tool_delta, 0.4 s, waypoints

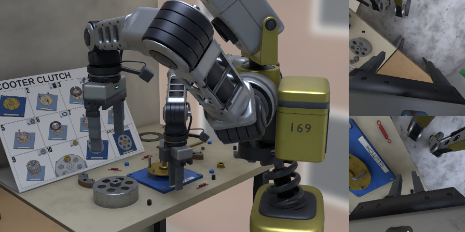R -2 573 1283, 0 100 0, 48 0 -88, 27. L -142 322 964, 0 100 0, -27 0 -96, 110. Base. Camera 618, 0 28 96, 100 1 0

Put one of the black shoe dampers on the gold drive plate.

R443500490500500522500 L500500500 B500500500
